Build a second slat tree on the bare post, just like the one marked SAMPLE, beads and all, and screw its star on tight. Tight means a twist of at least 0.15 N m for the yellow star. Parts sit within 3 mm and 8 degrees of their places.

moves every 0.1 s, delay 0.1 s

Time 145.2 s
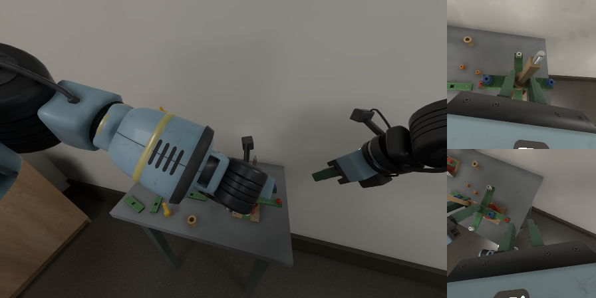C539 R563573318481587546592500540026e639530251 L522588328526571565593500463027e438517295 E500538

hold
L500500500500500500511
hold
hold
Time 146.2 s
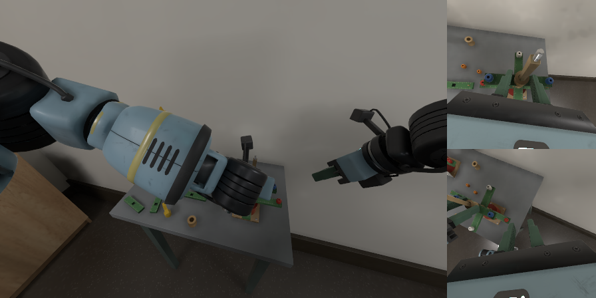C539 R563573318481587546592500540026e639530251 L521585326527571565593500463038e437516294 E500538

L474482486498500501497e474482490
L468489493497500502500e469486490
L465498502495500502500e466494491
L464509514494500503500
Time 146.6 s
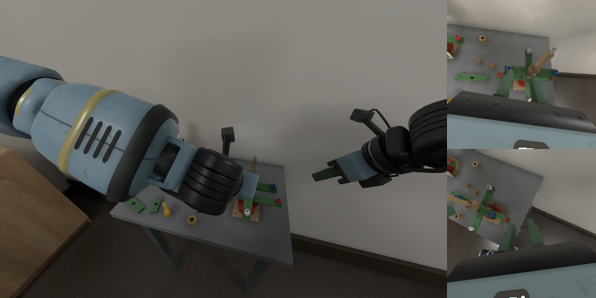C539 R563573318480587546592500540026e639530251 L509579321526573563593500462035e426509291 E500538

L464516524493500503497
L466521530493500503500
L469523533493500503500
L473524534493500503500e487513501
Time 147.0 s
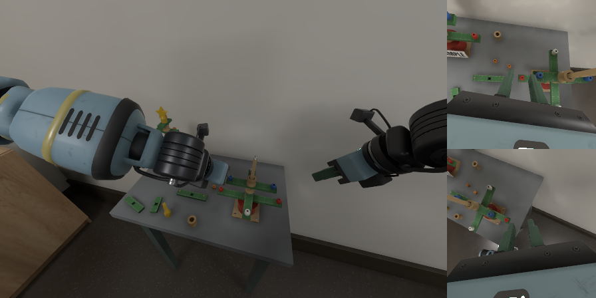C539 R563573318481587546592500540026e639530251 L493586332522581555593500462032e412513289 E500538

L475525535494500503500
L477525536495500502500
L480527535496499501500
L486530528498499501500
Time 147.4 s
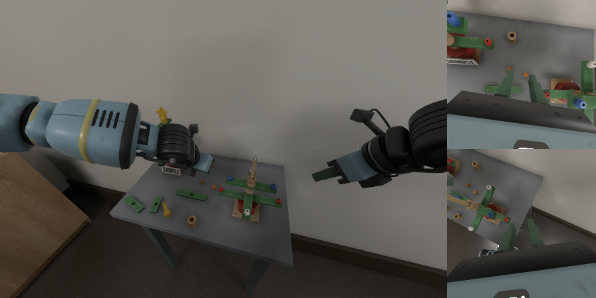C539 R563573318481587546592500540026e639530251 L481599350519586546593499463032e408523291 E500538

L492532520e507519508
L497528511e506515506
L499522504e503513504
L500512500e502506502
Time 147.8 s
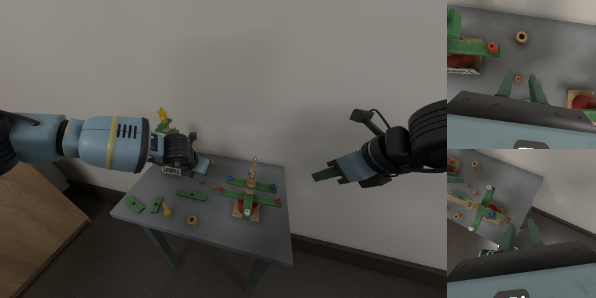C539 R563573318481587546592500540026e639530251 L479611355519587546593500463032e409530293 E500538

hold
L501499500
hold
L500502500
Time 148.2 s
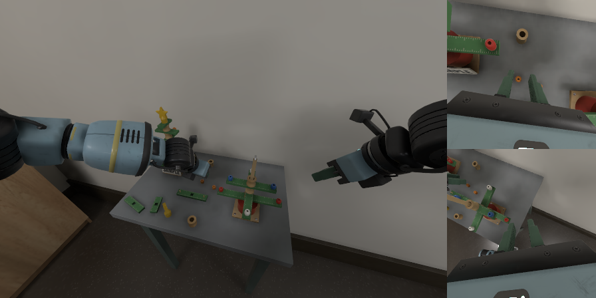C539 R563573318481587546592500540026e639530251 L479613355519587546593500463032e410531294 E500538

L499509500
L499517500
L499520500
L500518500
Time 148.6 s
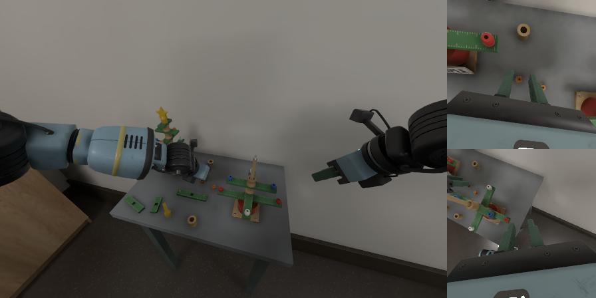C539 R563573318481587546592500540026e639530251 L479618355518587546593500463032e410534295 E500538

L500513500
L500507500
L500503500
L500501500
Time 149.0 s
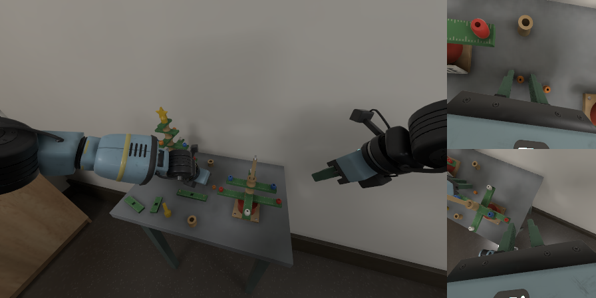C539 R563573318481587546592500540026e639530251 L479623355518587546593500463032e411538295 E500538

hold
L500500500500500500468
hold
hold
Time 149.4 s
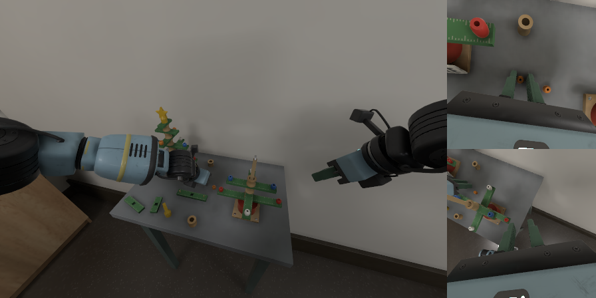C539 R563573318481587546592500540026e639530251 L479623355518587546593500463015e411538295 E500538

hold
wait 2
L498490499
L494481496e491486495
L486480491e485482492
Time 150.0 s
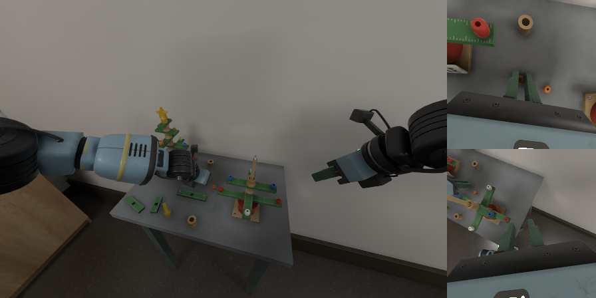C539 R563573318481587546592500540026e639530251 L478621355518587546593500463013e410537295 E500538

L478483486
L470485481
L466488478
L471495481
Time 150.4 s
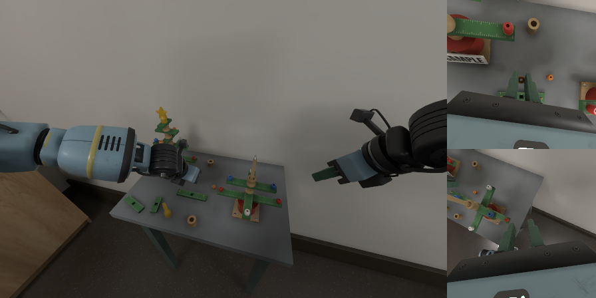C539 R563573318480587546592500540026e639530251 L469613349519586547593500463013e400530289 E500538

L479501486e476508486
L488509492e483515492
L494514496e494511498
L498510499e499505501
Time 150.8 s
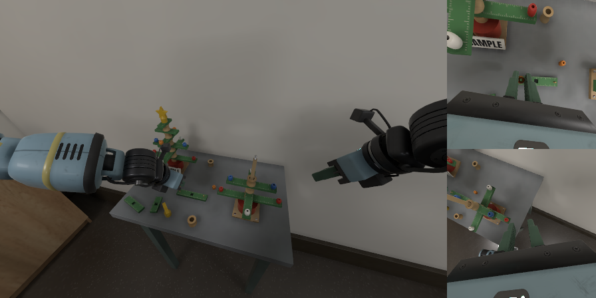C539 R563573318481587546592500540026e639530251 L459613343518587546593500463013e389533283 E500538

hold
hold
hold
L500502501
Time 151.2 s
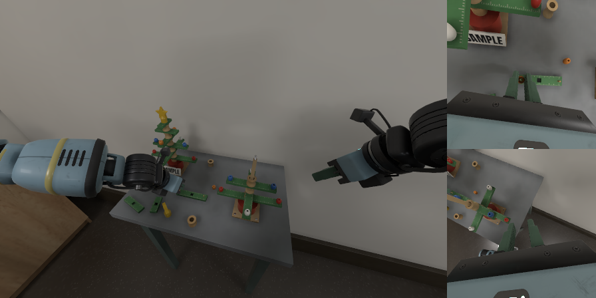C539 R563573318481587546592500540026e639530251 L459616342518587546593500463013e389534283 E500538

L500504501
L500505500
L500505500
L500505500
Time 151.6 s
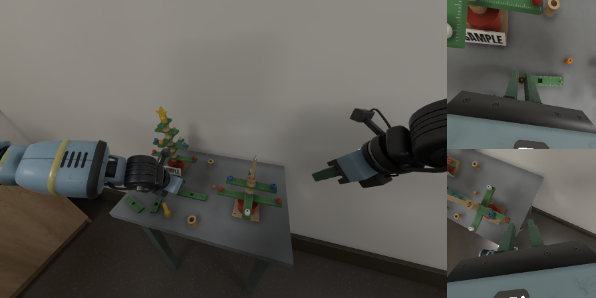C539 R563573318481587546592500540026e639530251 L459617342518587546593500463013e389535283 E500538

L500505500
L500505500
L500508499
L500505500
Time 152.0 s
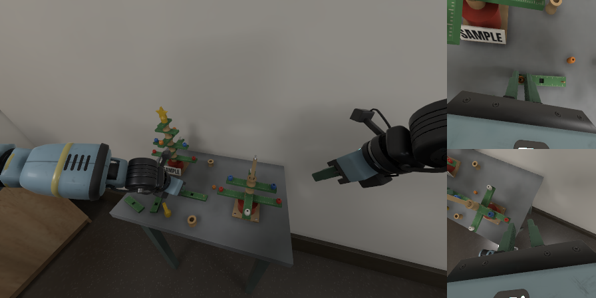C539 R563573318481587546592500540026e639530251 L459620343518587546593500463013e389536284 E500538

hold
hold
L500500500500500500513
hold
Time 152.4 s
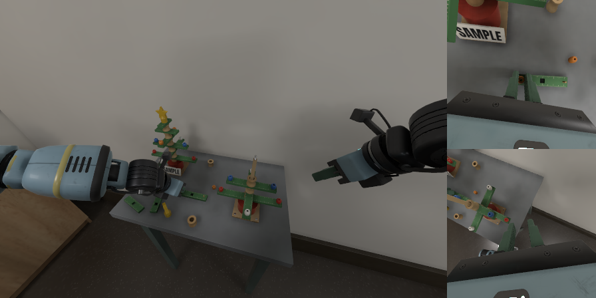C539 R563573318481587546592500540026e639530251 L459620342518587546593500463015e389537284 E500538

hold
hold
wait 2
L503492498500503500500
L508485497500506500500
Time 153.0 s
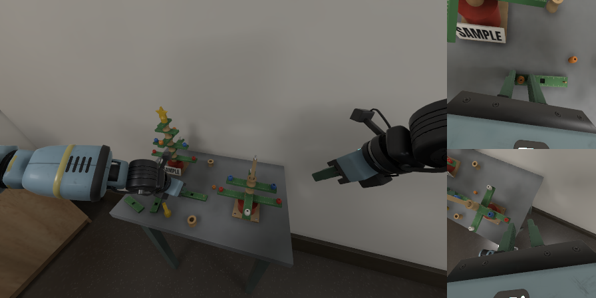C539 R563573318481587546592500540026e639530251 L459620342519587546593500463026e389537284 E500538

L518484499500509500500e507488504
L528486503500512500503e517488509
L534488506500514500500e522490512
L537491507500516500500
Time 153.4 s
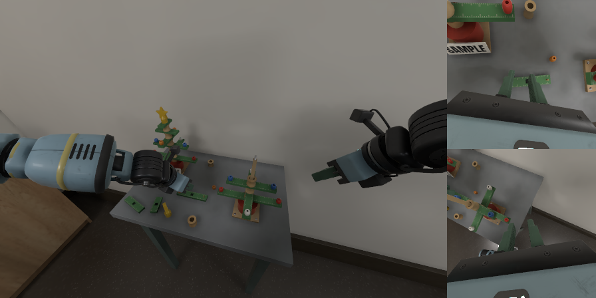C539 R563573318481587546592500540026e639530251 L468614343526587543586500448029e392533285 E500538

L537492507500516500500
L536491507500516499500
L533494506500514499500
L529499506500512500500
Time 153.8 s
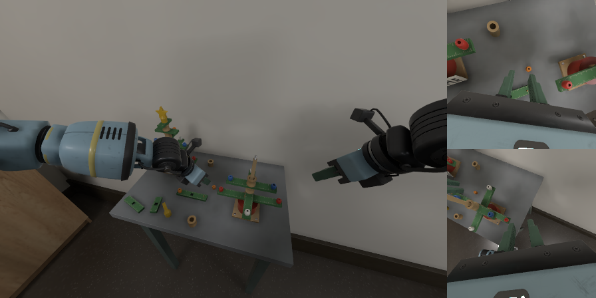C539 R563573318481587546592500540026e639530251 L485610346536587535571500429029e403531291 E500538

L521505504500509500500
L512511502500505500500e511505505
L505508501e505502502
L501502500500501500500
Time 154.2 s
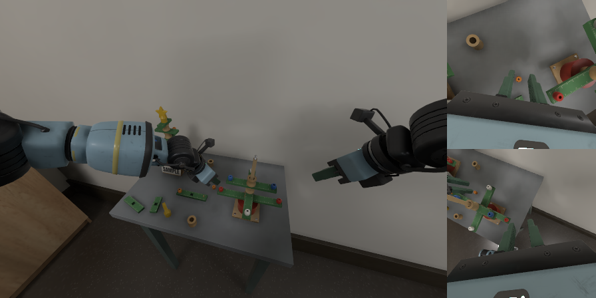C539 R563573318481587546592500540026e639530251 L493612347539587531562500422029e410534294 E500538

hold
L499500500
L499502500
L499510500
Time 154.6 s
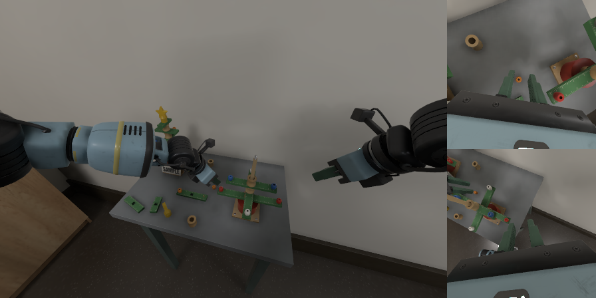C539 R563573318481587546592500540026e639530251 L493612347539587530561500421029e410534294 E500538

L498517500
L499519500
L499518500
L500513500
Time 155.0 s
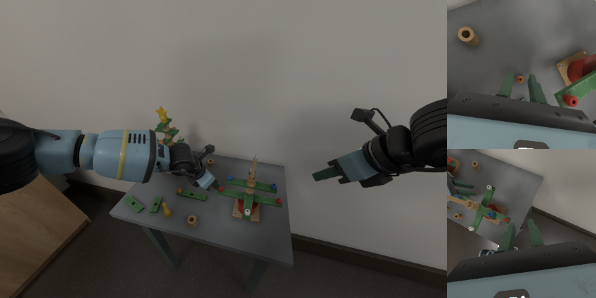C539 R563573318481587546592500540026e639530251 L492619347539587530561500421029e411538295 E500538

L500507501
L500504500
hold
hold
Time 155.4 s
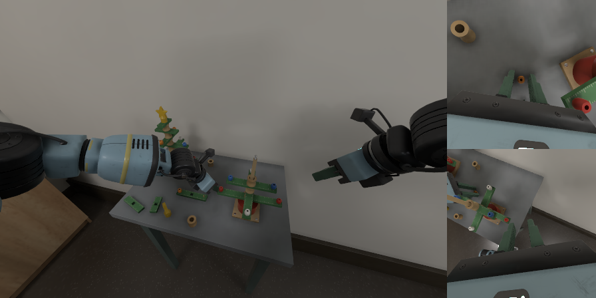C539 R563573318481587546592500540026e639530251 L492623347539587530562500421029e411540295 E500538

L500499500500500500471
hold
hold
hold
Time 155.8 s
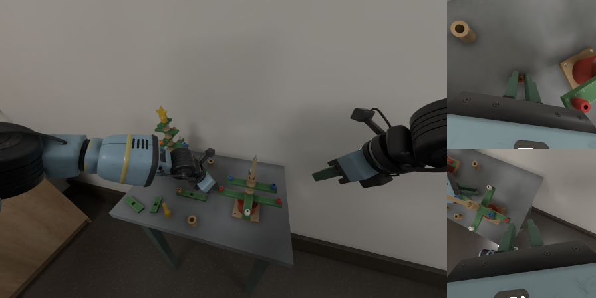C539 R563573318481587546592500540026e639530251 L492622347539587530562500421014e411540295 E500538

hold
hold
L498489498
L496478495e491484495
L490476487e486478492
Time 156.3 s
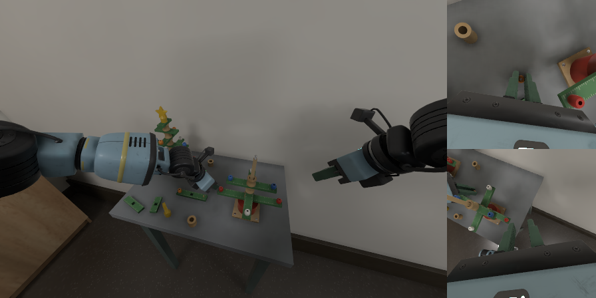C539 R563573318481587546592500540026e639530251 L491619347539587531562500421013e410539295 E500538

L484480478500500500500e477481488
L483487477e478489488
L485494481e482493490
L490506488
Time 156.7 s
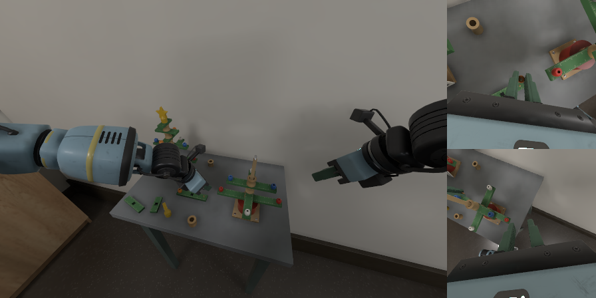C539 R563573318481587546592500540026e639530251 L485612338539586531562500421013e402532291 E500538

L496514494
L499512498
hold
hold
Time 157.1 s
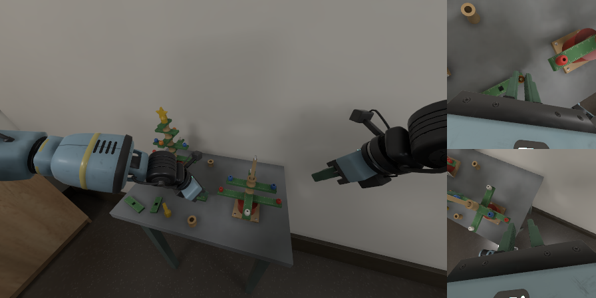C539 R563574318481587546592500540026e639530251 L483616336539587531562500421013e399534290 E500538

hold
L500502500
L500504500
L500505500
L500505500
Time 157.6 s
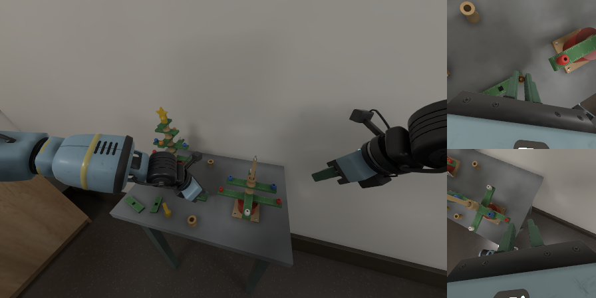C539 R563573318481587546592500540026e639530251 L483617336539587531562500421013e399534290 E500538

L500505500
L500505500
L500506499
L500506499
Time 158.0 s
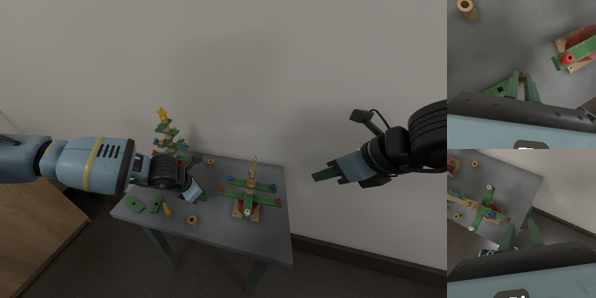C539 R563573318481587546592500540026e639530251 L483619336539587531562500421013e400536290 E500538

L500504500
hold
hold
L500500500500500500513
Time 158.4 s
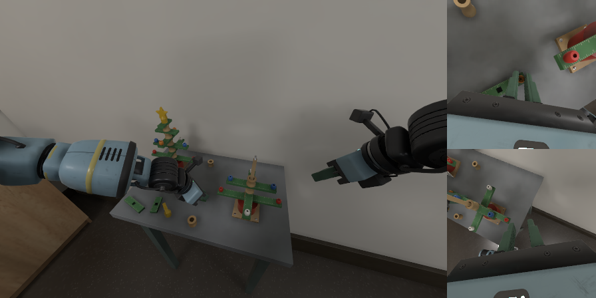C539 R563573318481587546592500540026e639530251 L483621336539587531562500421013e400537290 E500538

hold
hold
hold
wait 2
L497495499500503501500
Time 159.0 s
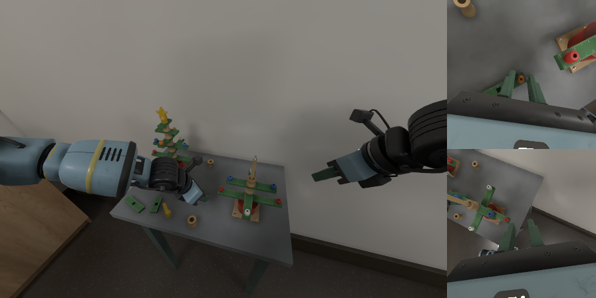C539 R563573318481587546592500540026e639530251 L483621336539587531562500421026e400537290 E500538

L494489497499508502500
L491487498498512503500
L489489500497515504503
L489491502498517504500
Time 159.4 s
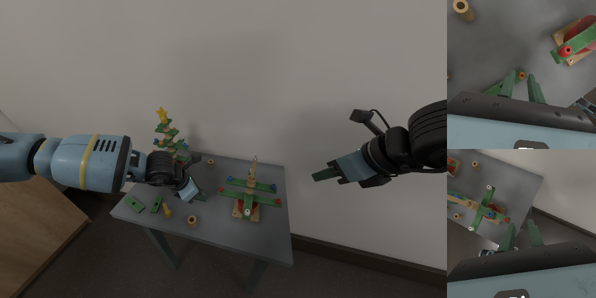C539 R563573318481587546592500540026e639530251 L481617335540588525553500415026e398534289 E500538

L488493503498518504500
L488494503498517505500
L488494503499517505506
L488494503499518505500
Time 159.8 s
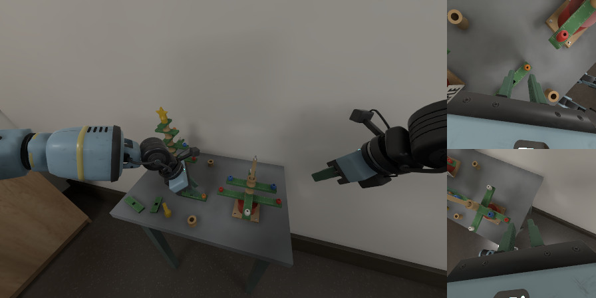C539 R563573318481587546592500540026e639530251 L475613336539591512529500404029e396535288 E500538

L488495504499518505500e502500501
L488495504499517505500e504498502
L487495505500517505500
L486498505501517505500
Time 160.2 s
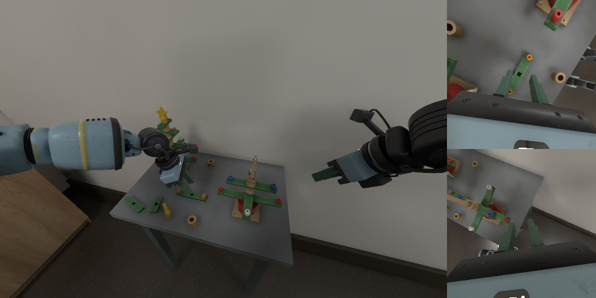C539 R563573318481587546592500540026e639530251 L470610337534594500502500400035e397535288 E500538

L487502505501516505503
L491508503500512504500
L496510501500508502500
L499507500500504501500
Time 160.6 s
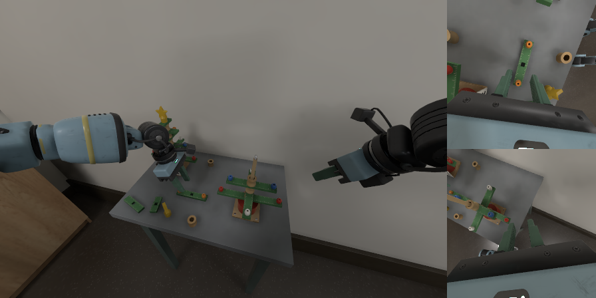C539 R563573318481587546592500540026e639530251 L465611339527596494479500402038e398537289 E500538

hold
hold
hold
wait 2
L499509500
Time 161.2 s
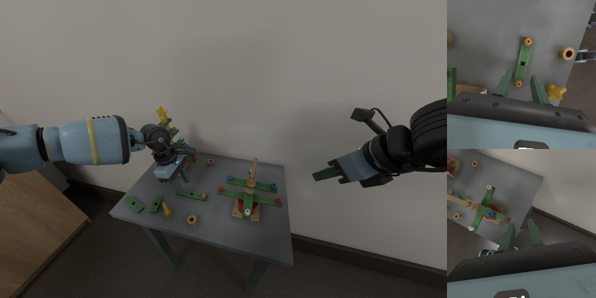C539 R563573318481587546592500540026e639530251 L465613339526596493476500403038e399538290 E500538

L498518500
L498521500
L499517500
L500512500
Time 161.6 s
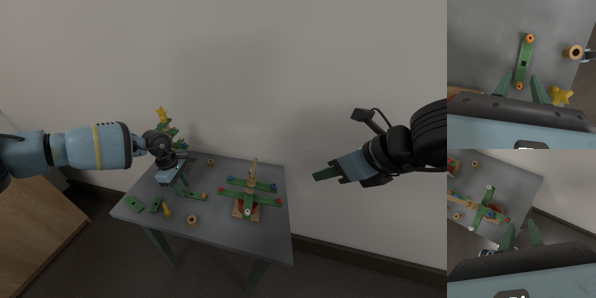C539 R563573318481587546592500540026e639530251 L464619339526596493476500403038e399541290 E500538

L500508500
hold
hold
L500499500501500500462
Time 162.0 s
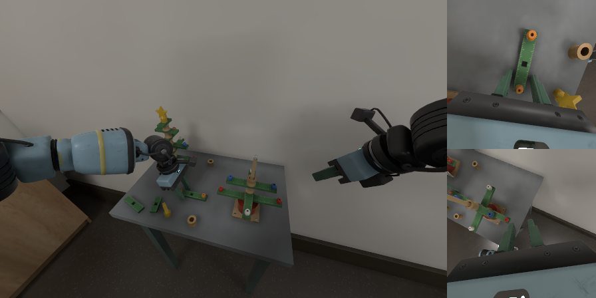C539 R563573318481587546592500540026e639530251 L464623339526596493476499403038e400543291 E500538

L500500500
hold
hold
hold
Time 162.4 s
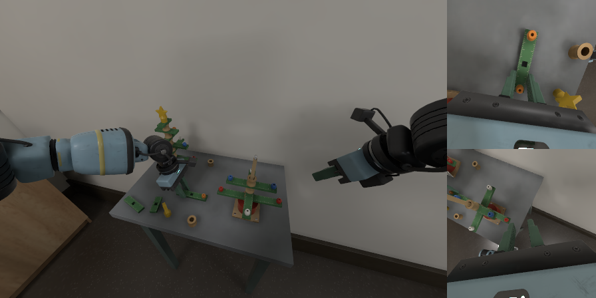C539 R563573318481587546592500540026e639530251 L464623339526596494476500403023e400543291 E500538

hold
L501488500500496500500e499491499
L502475500500492500500e497482497
L504463499500489500500e497476496
L506457497499486500500e495474494
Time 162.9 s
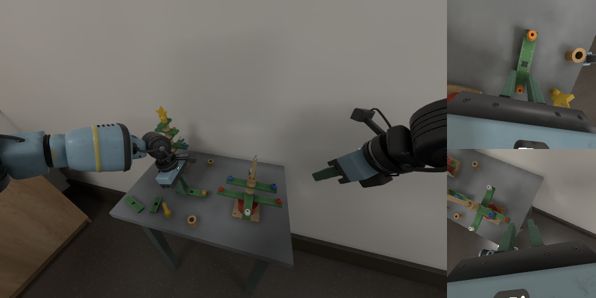C539 R563573318481587546592500540026e639530251 L464618339526596496482501402023e399539290 E500538

L510456495499483500500e499471494
L514460493499482500500e502473495
L519464492500483500500
L522470490500483500500
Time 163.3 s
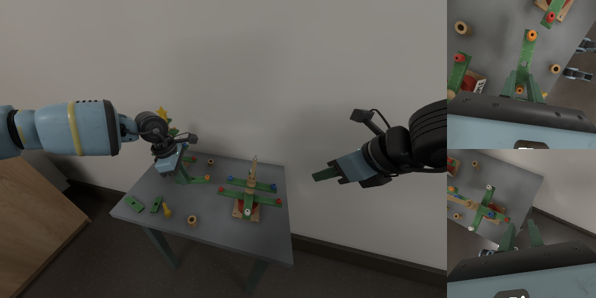C539 R563573318481587546592500540026e639530251 L469599337526596501506500400023e398527287 E500538

L524476488500483500500
L526479488500483500500
L527482490500482500500
L526483491500482500500
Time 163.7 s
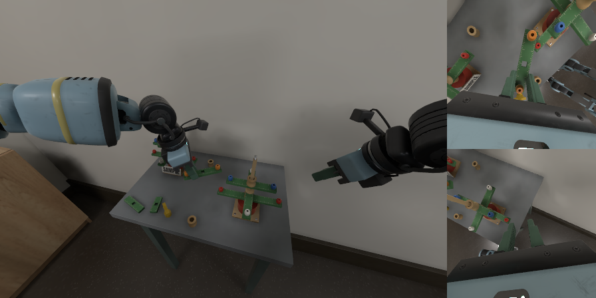C539 R563573318481587546592500540026e639530251 L479587332525597508532500405023e403517287 E500538

L524483493500483499500
L523482496500483499500e521478497
L522480497500482500500e525478497
L521478498500482500500e524480496
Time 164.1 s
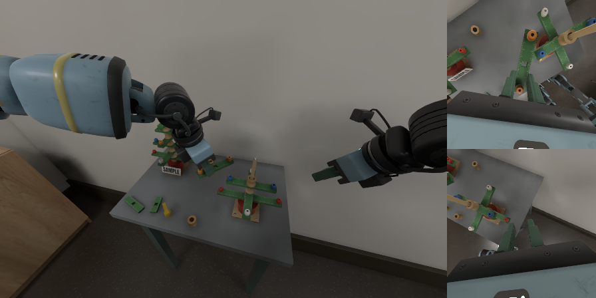C539 R563573318481587546592500540026e639530251 L490580329522596515556499417023e412508286 E500538

L522477497500483500500e523484497
L522477496500483500500e521490499
L524477493500483500500e522492500
L525476491501483500500e523494500
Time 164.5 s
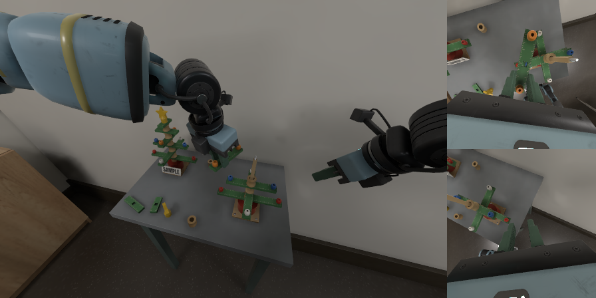C539 R563573318481587546592500540026e639530251 L500570328517597520577499436023e422501285 E500538

L527476489501482500500e526493499
L529479487500482500500e528497501
L528483487500484500500e527502503
L524491488500486500500e525502502
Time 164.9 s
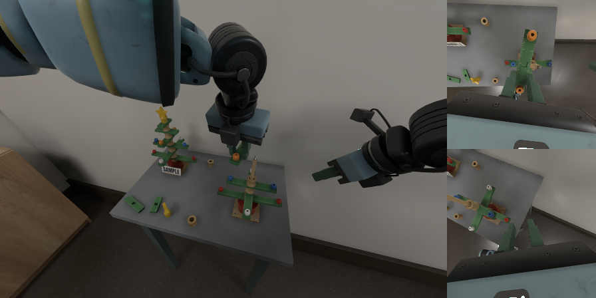C539 R563573318481587546592500540026e639530251 L512559323511596524591500459023e433499285 E500538

L517500491500490500500
L509507495500493500500
L503506498
L501502499
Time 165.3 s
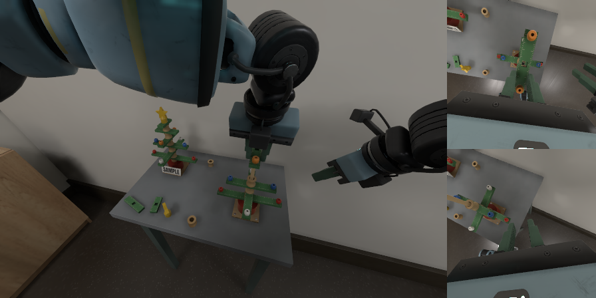C539 R563573318481587546592500540026e639530251 L520559319507597525597500475023e442499286 E500538

hold
hold
L499505500500499499500
L499510500
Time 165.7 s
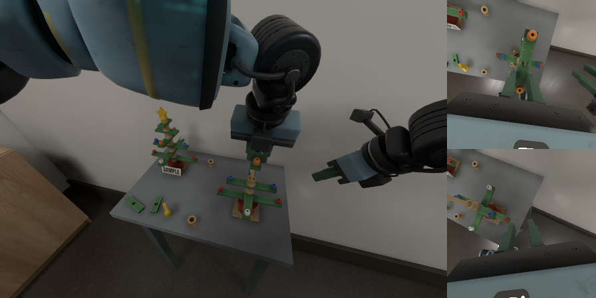C539 R563573318481587546592500540026e639530251 L520559318507596525597500475023e442499286 E500538

L499511500
L500511500
L500509500
L500507500
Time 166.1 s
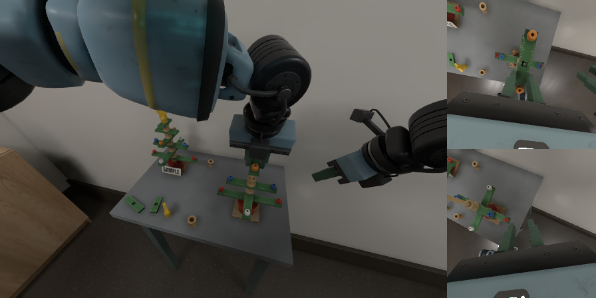C539 R563573318481587546592500540026e639530251 L520564319507596525597499476023e442501287 E500538

L500507500
L500511500
L500519500
L500526500
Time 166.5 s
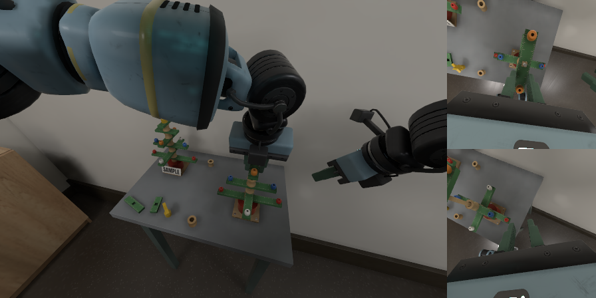C539 R563573318481587546592500540026e639530251 L520568319507596526597499476023e442502288 E500538

L501529500
L501528500
L500522500
L500513500
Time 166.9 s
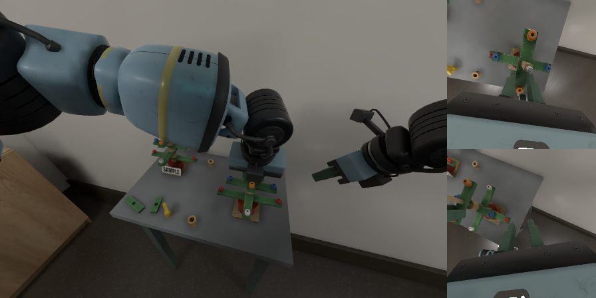C539 R563573318481587546592500540026e639530251 L520581319507596525597499476023e443507290 E500538

L500506500
hold
hold
L501500500499500500511
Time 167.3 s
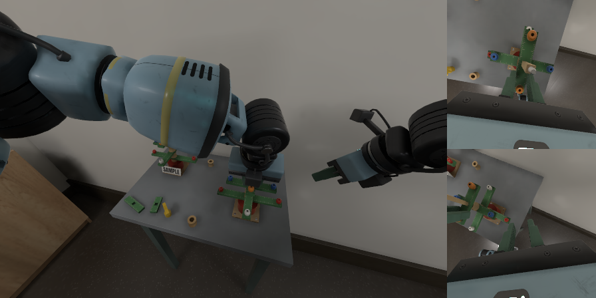C539 R563573318481587546592500540026e639530251 L520583319507596526597499476023e443509291 E500538

hold
hold
hold
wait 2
L497487498
